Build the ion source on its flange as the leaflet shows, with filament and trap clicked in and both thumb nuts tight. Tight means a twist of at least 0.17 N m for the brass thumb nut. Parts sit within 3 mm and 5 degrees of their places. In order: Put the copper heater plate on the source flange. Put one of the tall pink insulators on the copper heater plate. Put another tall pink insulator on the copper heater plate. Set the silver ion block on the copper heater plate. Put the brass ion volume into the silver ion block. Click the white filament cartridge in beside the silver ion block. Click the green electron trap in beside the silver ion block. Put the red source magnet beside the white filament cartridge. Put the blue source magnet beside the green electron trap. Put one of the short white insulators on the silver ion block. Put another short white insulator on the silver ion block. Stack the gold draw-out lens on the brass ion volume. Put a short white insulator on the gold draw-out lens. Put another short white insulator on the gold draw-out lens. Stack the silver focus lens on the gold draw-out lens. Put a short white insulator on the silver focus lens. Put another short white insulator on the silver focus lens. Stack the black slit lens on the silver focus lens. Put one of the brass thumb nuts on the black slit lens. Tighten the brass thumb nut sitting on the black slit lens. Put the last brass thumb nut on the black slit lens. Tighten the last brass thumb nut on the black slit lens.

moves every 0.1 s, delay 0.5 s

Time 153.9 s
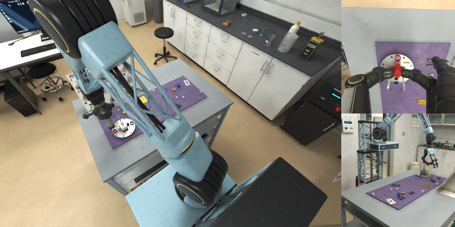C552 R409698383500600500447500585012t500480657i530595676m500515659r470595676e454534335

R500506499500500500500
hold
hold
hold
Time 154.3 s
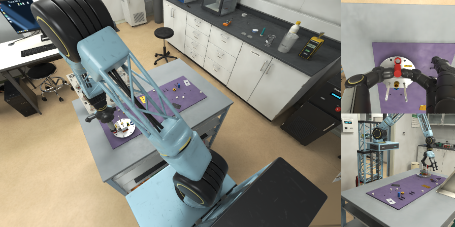C552 R409705383500600500447500585012t500480657i530595676m500515659r470595676e451538339

hold
hold
hold
hold
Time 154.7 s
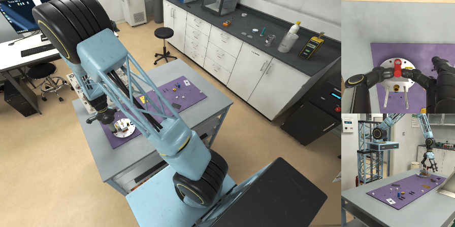C552 R409707383500600500447500585012t500480657i530595676m500515659r470595676e450539339

hold
R501505501
R501510501
R501512501
R501510501
R501508501
R501507501
R500505501
R501503501
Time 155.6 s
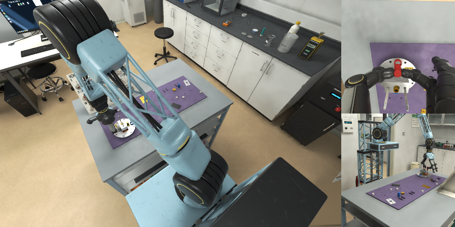C552 R409710383500600500447500585012t500480657i530595676m500515659r470595676e449541341

R501502501
R502502501
R501502500
R500502500
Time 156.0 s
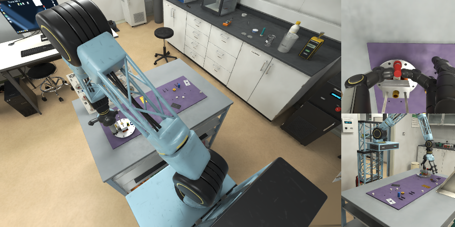C552 R409713383500600500447500585012t500480657i530595676m500515659r470595676e448543342

R500504499
R500506500
R500505500
hold
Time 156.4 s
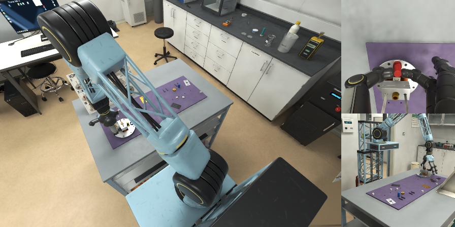C552 R410714384500600500447500585012t500480657i530595676m500515659r470595676e448543343

hold
hold
hold
Rt500506497m500490495
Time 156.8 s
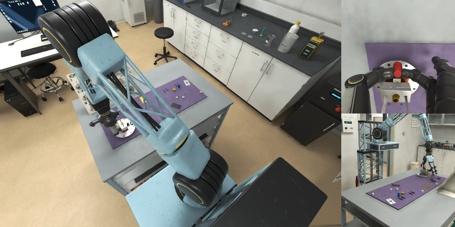C552 R409716384500600500447500585012t500480657i530595676m500515659r470595676e447545344

Rt500502499m500496498
R500499500t500499500m500499500
Rm500501500
Rt500499500
Rt500499500m500501499
Rt500497500m500502499
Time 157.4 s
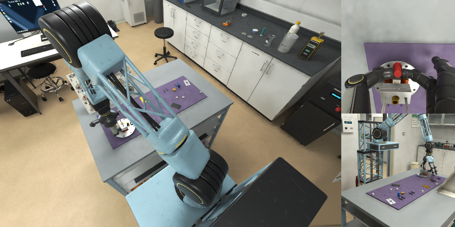C552 R409716384500600500447500585012t500480657i530595676m500515659r470595676e447545344

Rt500494500i500510495m500506499r500510495
Ri500517491m500506500r500519489
Rt500497501i500520487r500520488
Rt500500501i500518487r500518488
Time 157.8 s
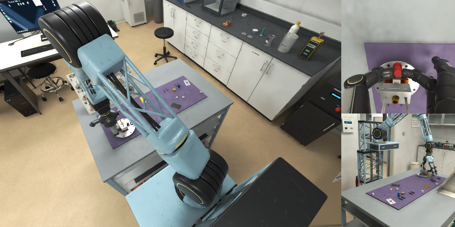C552 R409716384500600500447500585016t500478657i530595676m500517660r470595676e447545344

Ri500513490r500511492
R500497500i500508493r500507494
R500487500t500501500i500504497
R501474500i500502498
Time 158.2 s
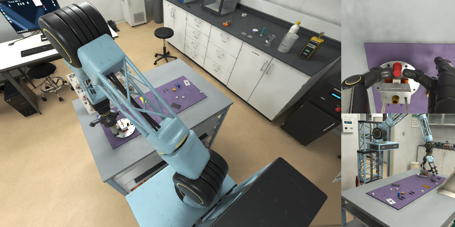C552 R409716384500600500447500585026t500473657i530610668m500523659r470611667e447545344

R502458501500501500500i500501499r500502499
R504449504500502500500
R512452512500506500500
R522464521500511499500t500499500i500503497m500501501
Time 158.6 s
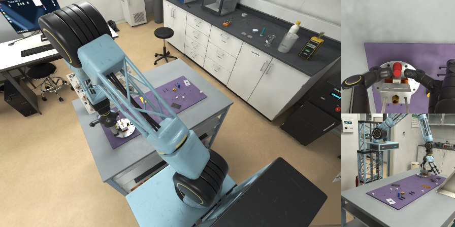C552 R409715384500600500447500585026t500474658i530623659m500524659r470622659e448543343

R532483533499516499500r500501499
R538497539499519500500i500503497r500502498
R542507543500520500500t500499500m500501500
R541509542500520500500i500503497e505508521
